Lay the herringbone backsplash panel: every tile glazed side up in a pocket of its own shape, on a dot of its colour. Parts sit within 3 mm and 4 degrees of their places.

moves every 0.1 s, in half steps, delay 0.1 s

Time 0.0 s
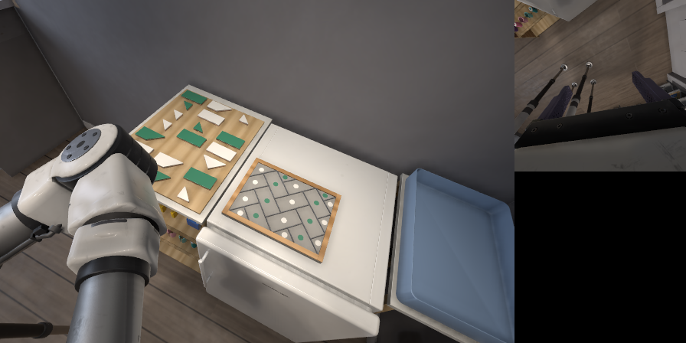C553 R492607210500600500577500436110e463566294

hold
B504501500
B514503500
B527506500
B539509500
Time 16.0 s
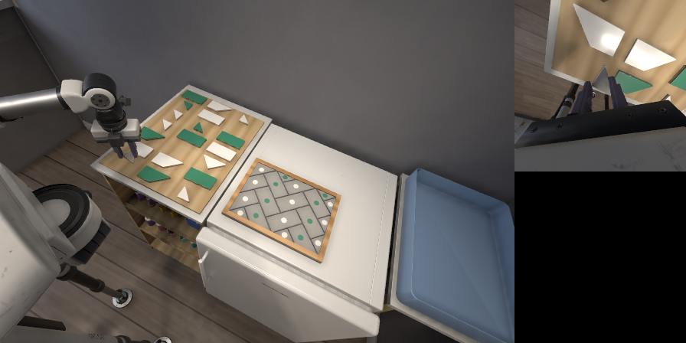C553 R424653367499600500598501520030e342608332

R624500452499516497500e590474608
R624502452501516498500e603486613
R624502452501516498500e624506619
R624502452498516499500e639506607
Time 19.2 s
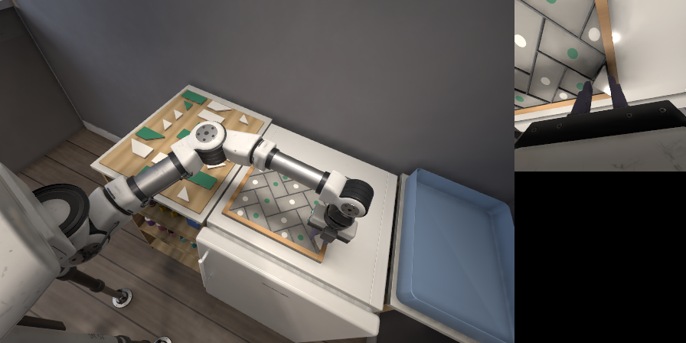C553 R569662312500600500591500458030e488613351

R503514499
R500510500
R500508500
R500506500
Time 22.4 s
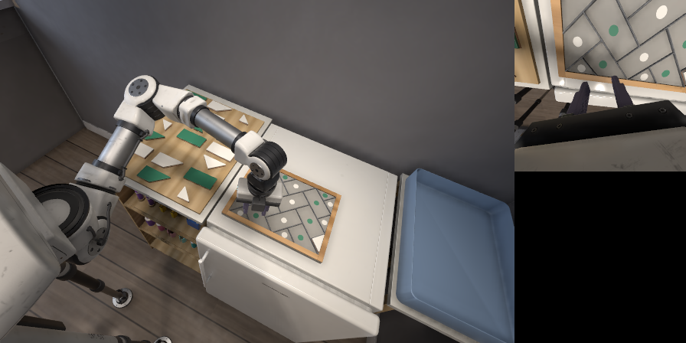C553 R518653328501600500600499497040e442604377

R382502535499474502500
R382508535499474502500
R384516536499474502500e362506493
R388520533499476502500e359508482
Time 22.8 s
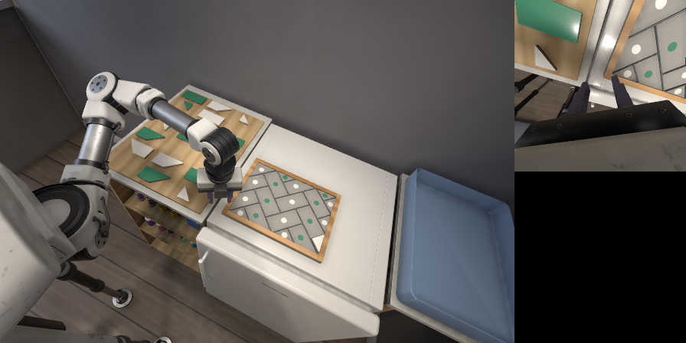C553 R492654335501600500599499516040e415608382

R395522529499476502500e369520475
R414522526499480502500
R437518519499486502500
R462510511499492502500
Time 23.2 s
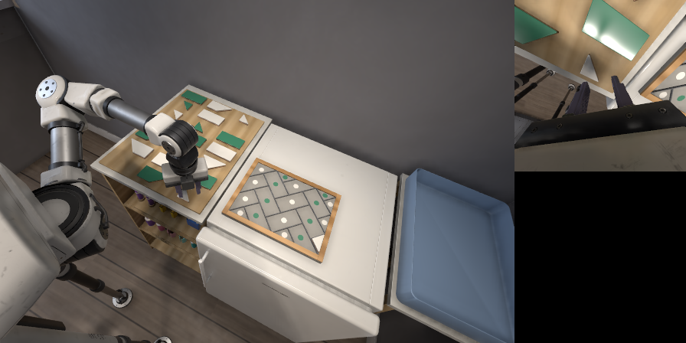C553 R469659342500600500594500534040e384613376

R481506506
hold
R497500501
hold
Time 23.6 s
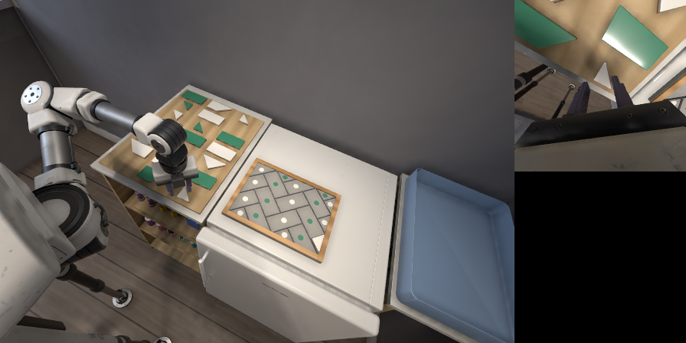C553 R465660343500600500593500537040e381615375

R500500500
hold
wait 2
R502510501500498500500
R506520502
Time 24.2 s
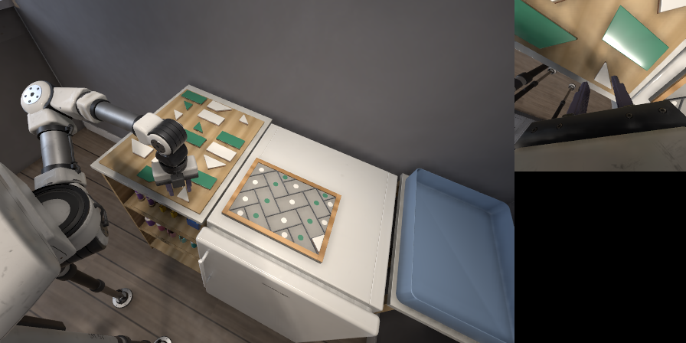C553 R465660344499600500593501537040e381614375

R504524500
R502522501
R500516500
R500510500
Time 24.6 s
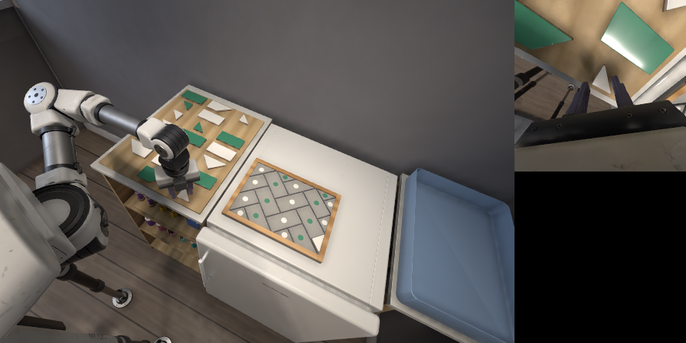C553 R465665344499600500593501537040e381616375

hold
hold
R500500500501500498479
hold
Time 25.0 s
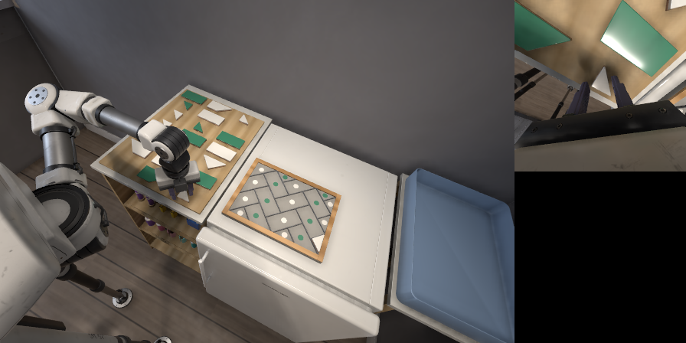C553 R465666344499600500593501537040e381617375

hold
hold
hold
hold
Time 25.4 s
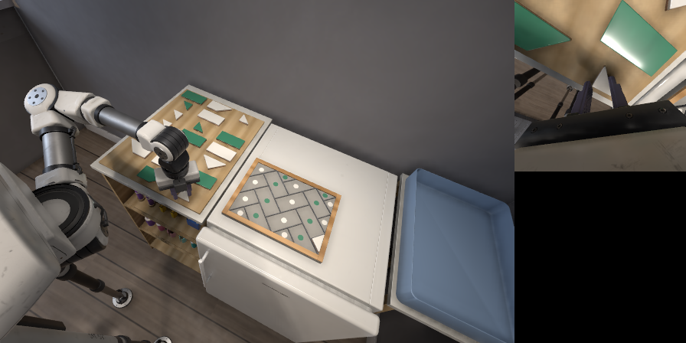C553 R465666344500600500593500537030e381617375

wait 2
R500488500
R500472500
R507456498
R518448498499504502500
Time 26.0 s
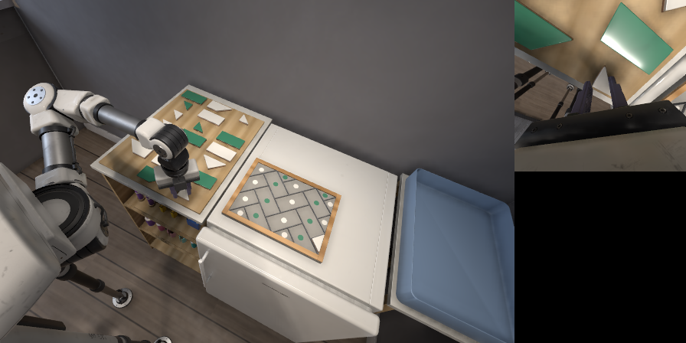C553 R465663344500600500593500537030e381616375

R543456494499510502500
R569472492500514500500
R596486489500520500500
R614494485501524498500
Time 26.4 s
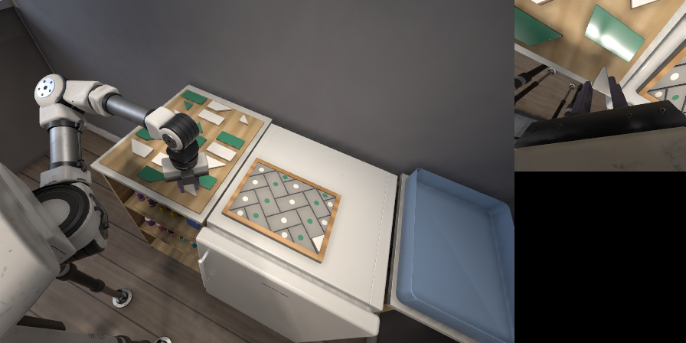C553 R474654343499600500595501531030e392609378

R623498484501526498500
R623500484501526498500
R623502484499526497500
R625502485499526497500
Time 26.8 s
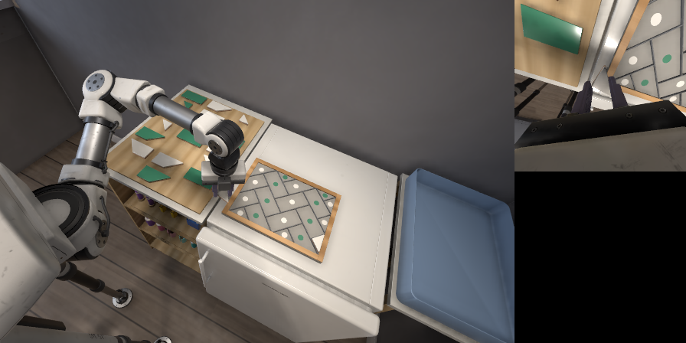C553 R500653339499600500599501513030e421606381

R625500485501526498500
R625500485501526498500
R625502485501526498500
R625506485501526498500
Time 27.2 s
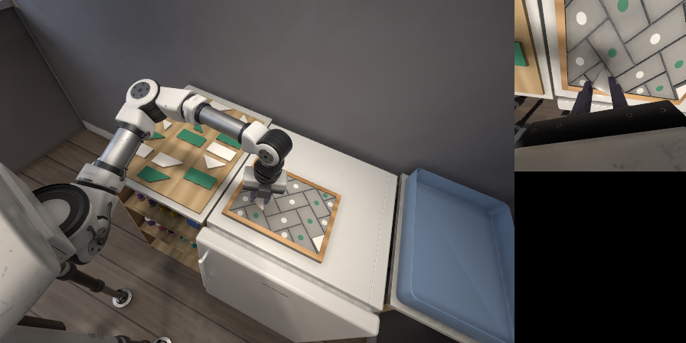C553 R527653336499600499600501493030e448607377

R625510485501526498500
R624516487501526498500
R620522487501524498500
R612526486501522498500
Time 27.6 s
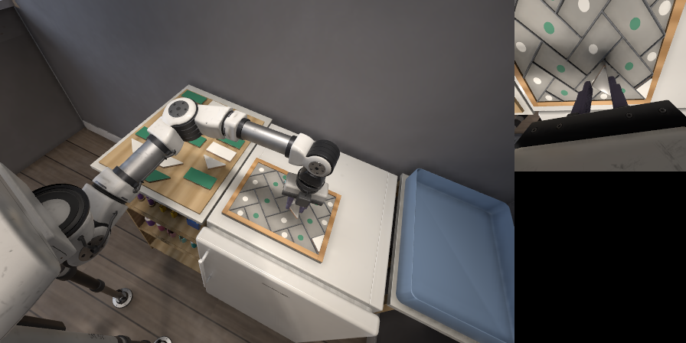C553 R554655332499600499597501474030e472610365

R591526489501520496500
R569520493501516496500
R544512497
R522508499501504498500
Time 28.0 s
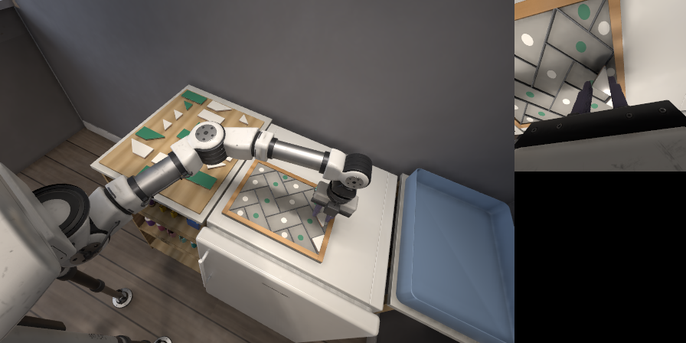C553 R574660329499600499592500460030e488615351

R507504503
hold
hold
hold
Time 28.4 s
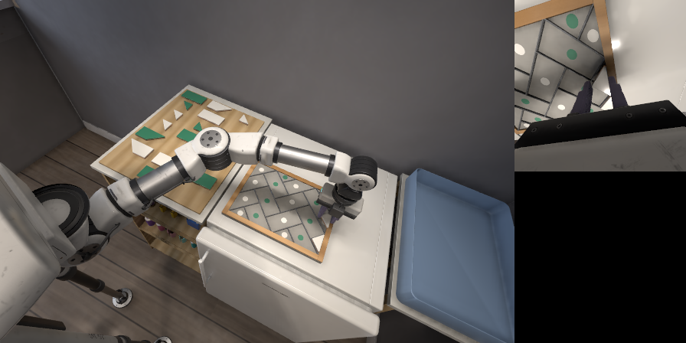C553 R577661329500600500591500459030e490616349

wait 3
R498508499
R498514499
R500516500
R501514498
R500512500
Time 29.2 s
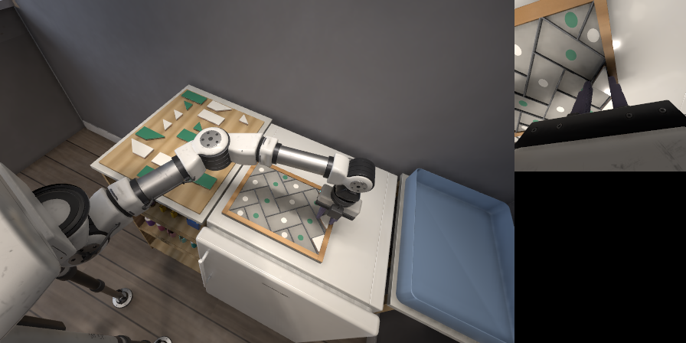C553 R577663329500600500591500459030e490617350

R500510500
R500506500
R500504500
hold
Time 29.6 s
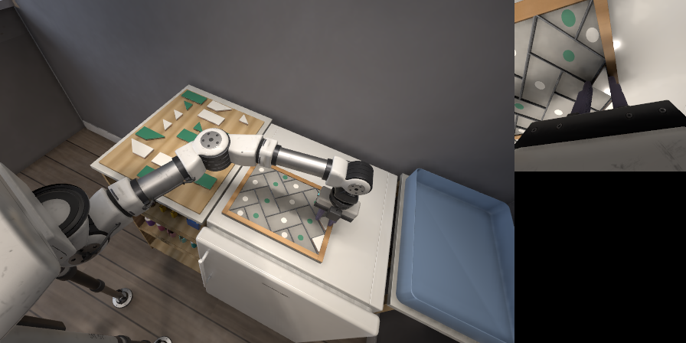C553 R577666329500600500591500459030e490618350

hold
R500502500500500500510
R500500500500500500508
hold
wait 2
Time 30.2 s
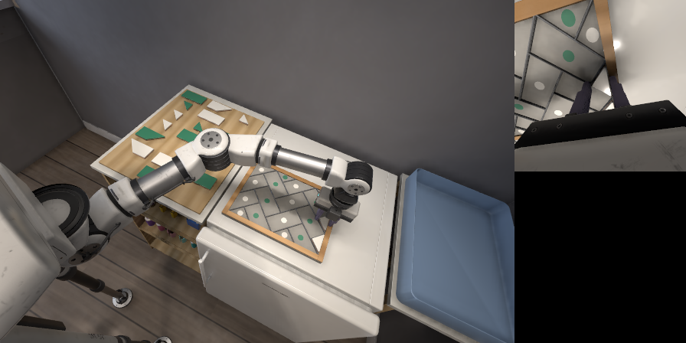C553 R577666329500600500591500459040e490618350

hold
hold
hold
hold
R500488500
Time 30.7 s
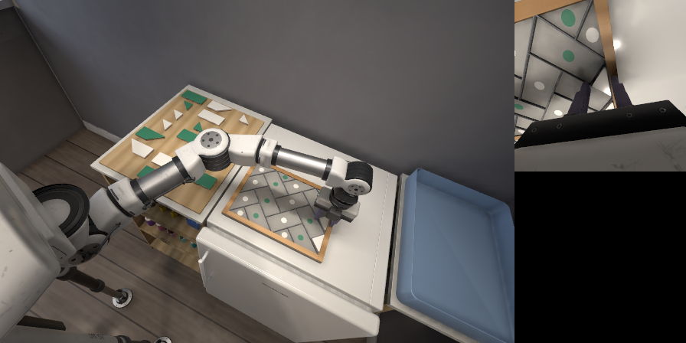C553 R577666329500600500591500459038e490618350

R499474502
R496458505500498500500
R491450514500496500503
R478458537500492500500
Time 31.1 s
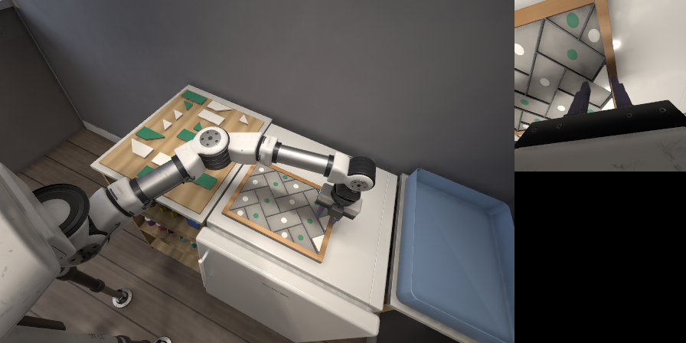C553 R577660330500600500591500459038e489616350

R462472563500488500500
R447486585500484500500
R438494598499480502500
R433500605499478502500
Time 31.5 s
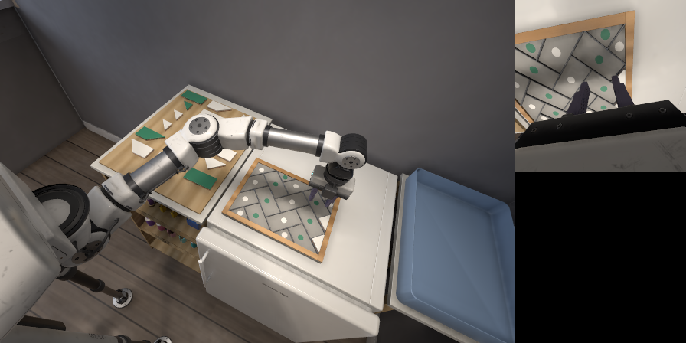C553 R569654342501600500594499467041e481612358

R432500607500478500500
R432500607500478500500
R432500607499480502500
R432500607499480502500
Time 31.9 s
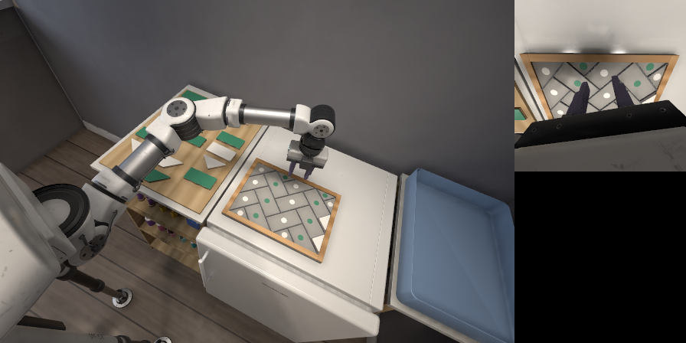C553 R554653365501600500599499483041e465611370

R432500607500478500500
R432500607500478500500
R432500607501478503500
R432502607501478503500
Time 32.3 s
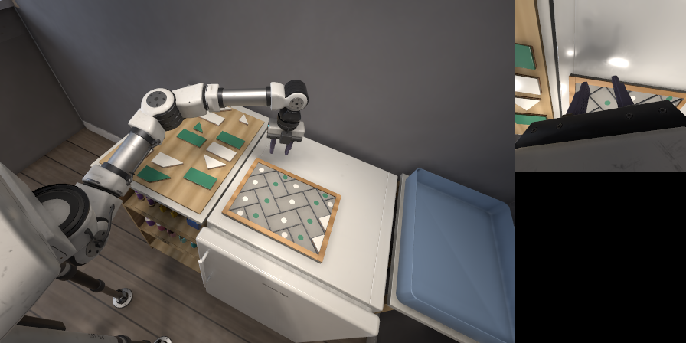C553 R539653389500600499600500499041e451612377

R435504606500478500500
R434510608500478500500
R434514608502478501500
R436520602502480501500
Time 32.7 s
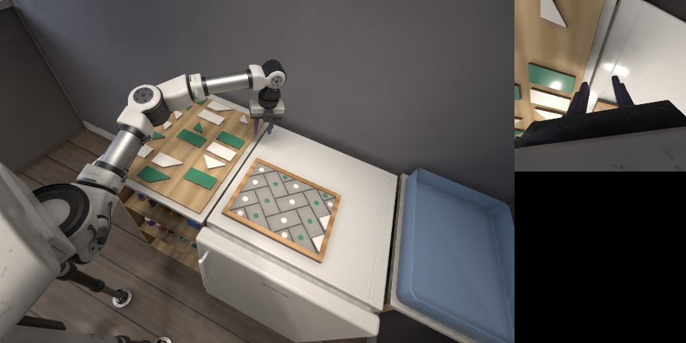C553 R523655415500600499598500518041e440614381

R439522595500480500500
R451522580500484500500
R463516559502488501500
R479510535
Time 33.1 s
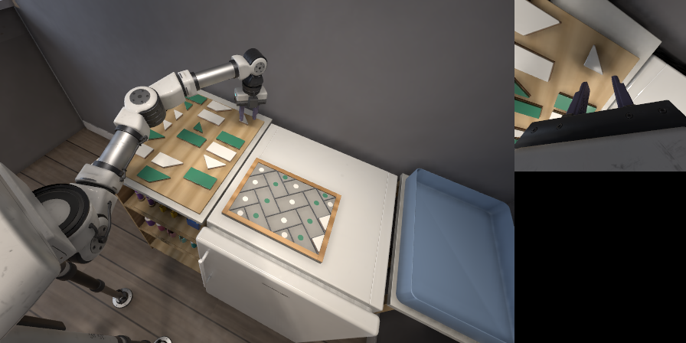C553 R511659433500600499595501530041e439616382

R489506517502496501500
hold
R499500502
hold
